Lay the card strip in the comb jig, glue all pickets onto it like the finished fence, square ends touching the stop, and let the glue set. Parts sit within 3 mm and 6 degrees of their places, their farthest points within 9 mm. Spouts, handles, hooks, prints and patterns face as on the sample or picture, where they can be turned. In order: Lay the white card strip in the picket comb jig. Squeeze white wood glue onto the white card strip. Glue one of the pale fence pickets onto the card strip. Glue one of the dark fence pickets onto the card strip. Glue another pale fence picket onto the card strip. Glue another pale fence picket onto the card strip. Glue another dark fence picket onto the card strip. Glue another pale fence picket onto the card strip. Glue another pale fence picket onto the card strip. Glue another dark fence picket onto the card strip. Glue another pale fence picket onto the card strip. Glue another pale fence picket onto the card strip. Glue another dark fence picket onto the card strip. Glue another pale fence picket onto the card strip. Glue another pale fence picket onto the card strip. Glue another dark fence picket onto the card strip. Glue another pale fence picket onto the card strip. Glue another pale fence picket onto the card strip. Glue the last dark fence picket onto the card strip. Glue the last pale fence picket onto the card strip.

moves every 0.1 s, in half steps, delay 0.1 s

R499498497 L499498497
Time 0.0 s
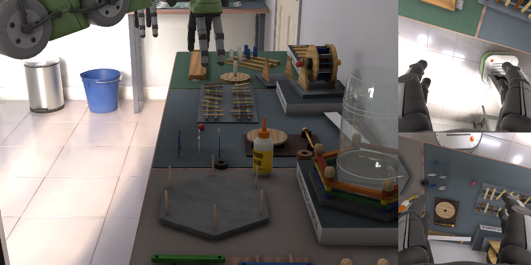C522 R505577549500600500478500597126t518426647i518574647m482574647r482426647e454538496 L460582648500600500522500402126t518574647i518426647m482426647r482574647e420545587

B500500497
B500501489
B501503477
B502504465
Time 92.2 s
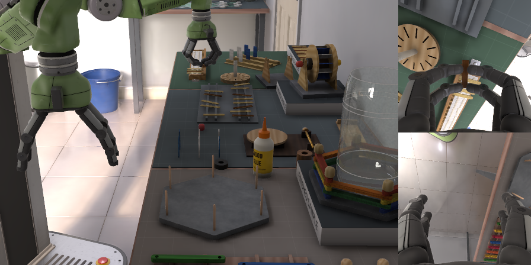C522 R447597451500600500599500511126t518426647i518574647m482574647r482426647e399552509 L502617668500600500412500453005t518511630i518490631m482489631r482511631e431560637

L481500553500400500500
L481500553502400500500
L479502555502406500500
L478504560502418500500
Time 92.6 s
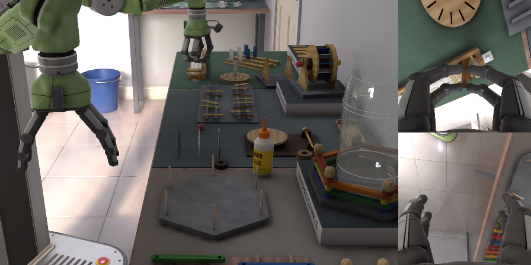C522 R447597451500600500599500511126t518426647i518574647m482574647r482426647e399552509 L498617678500600500464500407005t518511630i518490631m482489631r482511631e431557640

L479506555500440500500
L485510541500470500500
L492510525
L497504510502500500500
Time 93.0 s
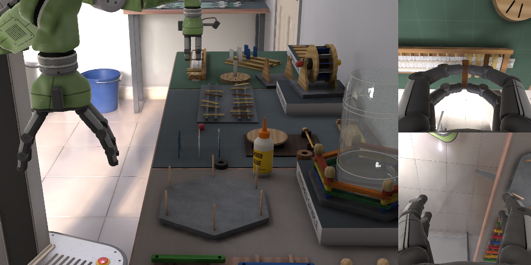C522 R447597451500600500599500511126t518426647i518574647m482574647r482426647e399552509 L494619688500600500499500400005t518511630i518490631m482489631r482511631e432556644

hold
hold
hold
L500514498500496500500
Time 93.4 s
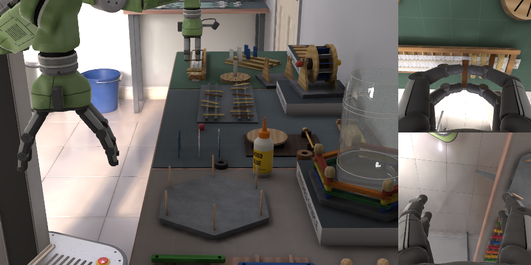C522 R447597451500600500599500511126t518426647i518574647m482574647r482426647e399552509 L494619689500600500499500400005t518511630i518490631m482489631r482511631e432556644

L502530498500494500500
L502532500
L502522500
L504510500
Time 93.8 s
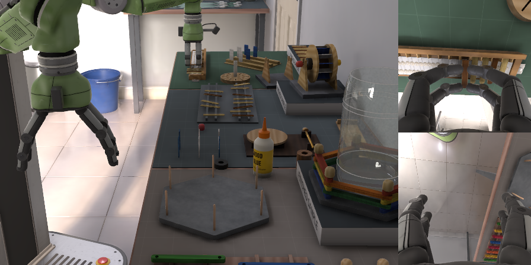C522 R447597451500600500599500511126t518426647i518574647m482574647r482426647e399552509 L495624689499600500502500400005t518511630i518490631m482489631r482511631e433558644

L506504500
Lt500498499m500506496r500493496
hold
hold
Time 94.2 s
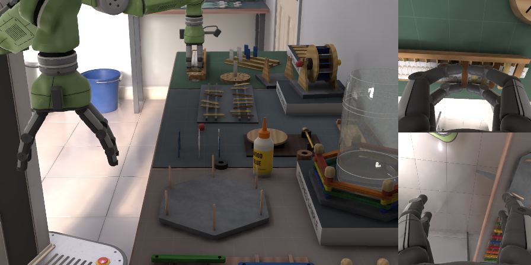C522 R447597451500600500599500511126t518426647i518574647m482574647r482426647e399552509 L496625689499600500502500400005t518511630i518490631m482489631r482511631e434558644

hold
Lt500499500i500502499m500503498r500496498
Lt501500500i500501500m500501500r500499500
Lt500501500i500499500m500499500r500501500
Lt500502500i500498500m500498500r500502500
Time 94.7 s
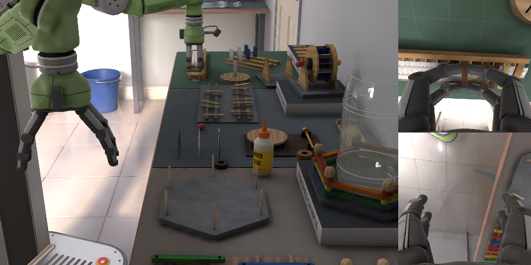C522 R447597451500600500599500511126t518426647i518574647m482574647r482426647e399552509 L496625689500600500502500400006t519511630i518490631m482489631r482511631e433558644

Lt500503500i500497500m500497500r500503500
L500500500t500503500i500497500m500497500r500504500
Lt500503501
Lr500503501
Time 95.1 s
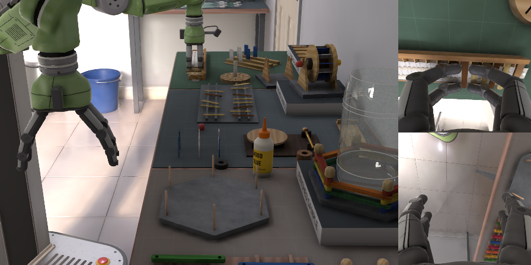C522 R447597451500600500599500511126t518426647i518574647m482574647r482426647e399552509 L496625689500600500502500400012t518514630i518487631m482486631r482514630e434558644

L498494500
L498484498t500502500e500500500
L503472484t499500500i500499500e498498492
L509464457t500499500r500499500
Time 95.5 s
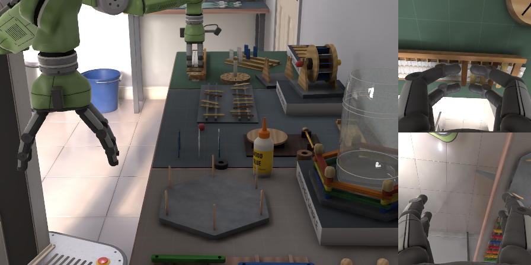C522 R447597451500600500599500511126t518426647i518574647m482574647r482426647e399552509 L496622688500600500502500400014t518516630i518486631m482486631r482515631e433558644

L516464429500504500500
L520472407500508500500
L524482396498512500500
L525490392498512500500
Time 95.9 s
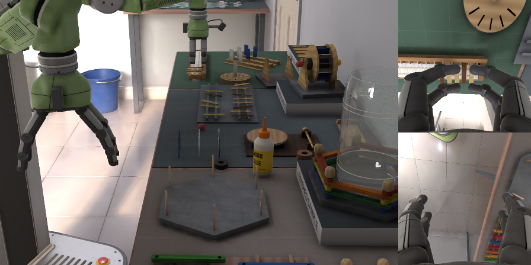C522 R447597451500600500599500511126t518426647i518574647m482574647r482426647e399552509 L501617670500600501497501400013t518515631i518485631m482486631r482514631e431556637

L525494392498514500500
L525498392498514500500
L527500392498514500500
L525506392498512500500
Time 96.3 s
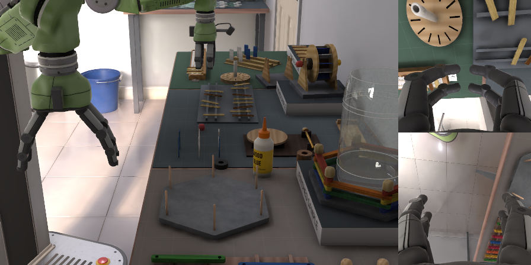C522 R447597451500600500599500511126t518426647i518574647m482574647r482426647e399552509 L506616648500600501487501401013t518515631i518485631m482486631r482514631e431555632

L525512394498510500500
L524524400498508500500
Re500498500 L517530423498506498500e517516483
L511536453
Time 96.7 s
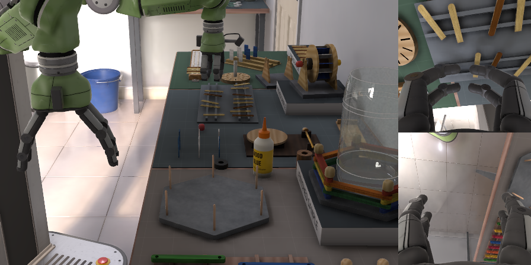C522 R447597451500600500599500511126t518426647i518574647m482574647r482426647e399551509 L511620627499600501481501402013t518515631i518485631m482486631r482514631e435556628

L505534480
L500524494
L498516500
L498506502500500500500
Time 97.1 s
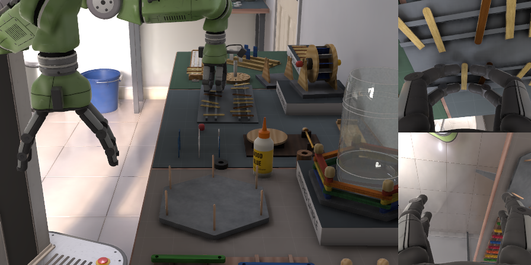C522 R447597451500600500599500511126t518426647i518574647m482574647r482426647e399551509 L512626624500600500481500402013t518515631i518485631m482486631r482514631e435558627

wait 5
L498500502
Lr500501500
hold
hold
Lt500495500i500505500m500505500r500495500
hold
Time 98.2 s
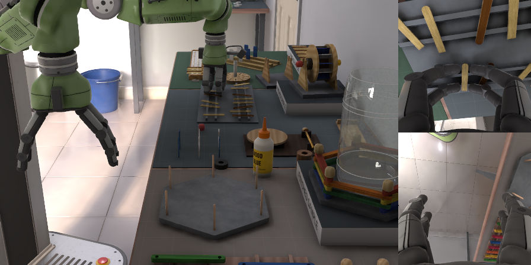C522 R447597451500600500599500511126t518426647i518574647m482574647r482426647e399551509 L512626625500600500481500402013t518514631i518485631m482486631r482515631e435558627

Lt500495500i500505500m500505500r500495500
Lt500496500i500506500m500505500r500495500
Lt500500498i500503498m500503498r500498498
Lt500498497i500506496m500506496r500494496
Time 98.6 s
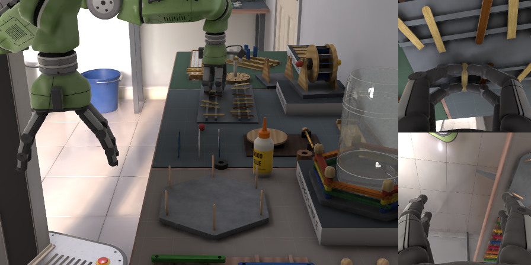C522 R447597451500600500599500511126t518426647i518574647m482574647r482426647e399551509 L512626625500600500481500402005t518510632i518489632m482489632r482511632e435558627

L498496502
L498484504i500505497
L495470518500506500500
L489458543500516500500
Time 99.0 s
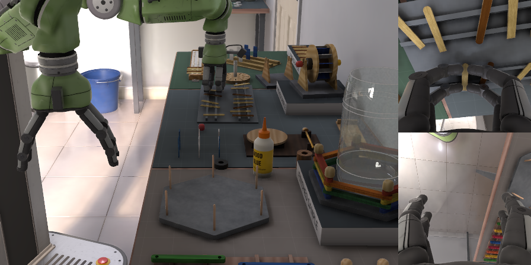C522 R447597451500600500599500511126t518426647i518574647m482574647r482426647e399551509 L512624625500600500480500402005t518511631i518490631m482490631r482511631e435557628

L482460563500538500500
L479470573500570500500
L479482575500594500500
L480490571500602500500
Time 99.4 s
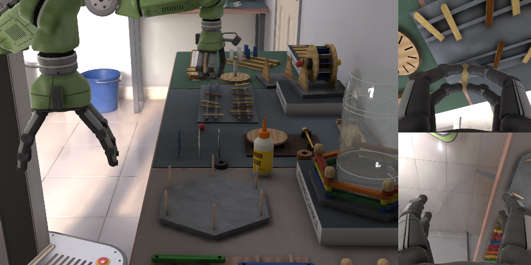C522 R447597451500600500599500511126t518426647i518574647m482574647r482426647e399551509 L509617638500600500447500415005t518511631i518490631m482490631r482511631e431557631

L482494569500604500500
L482496567500606502500
L482496567500606500500
L480498567502606500500
